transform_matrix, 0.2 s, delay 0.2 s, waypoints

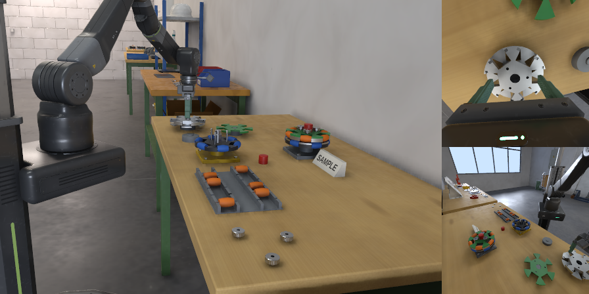R 662 64 68, -1 0 -100, -80 -61 1, 96. Base. Camera -584 -1010 388, 78 57 -27, 59 -80 3
matrix: 0.606 -0.796 -0.007 0.662 -0.796 -0.606 -0.003 0.064 -0.002 0.008 -1.000 0.068; gripper: 0.096
base: 0.000 0.000 0.000

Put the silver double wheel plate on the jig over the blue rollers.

matrix: 0.607 -0.795 -0.004 0.663 -0.795 -0.607 0.000 0.065 -0.002 0.003 -1.000 0.067
base: 0.000 -0.001 0.000
